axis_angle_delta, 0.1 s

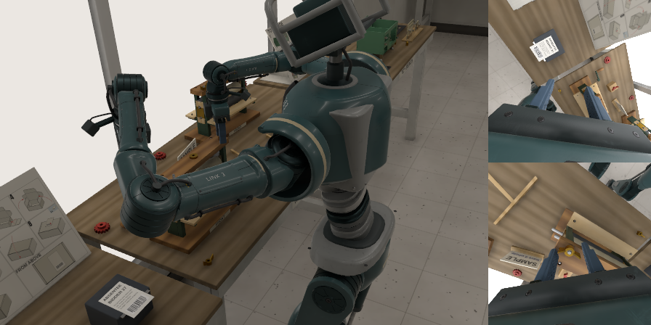R 454 -147 240, 0 1 -100, -68 73 1, 46. L 395 318 394, 24 0 -97, 75 -64 19, 58. Base. Camera -362 1021 986, 46 -73 -51, -86 -51 -5

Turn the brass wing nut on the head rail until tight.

right position: 0.0 0.0 0.0; rotation: 0.00 0.00 1.00 5.5; gripper: 0.6
base: 0.0 0.0 0.0
